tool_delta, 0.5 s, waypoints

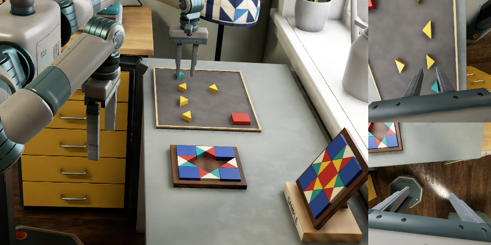R -133 739 1233, 0 100 0, -16 0 -99, 128. L 75 902 2012, 0 100 -1, -100 0 -8, 41. Camera 967, 4 48 88, 100 -8 0

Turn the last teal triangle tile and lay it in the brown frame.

R500500500500500500500 L410506515501500499500
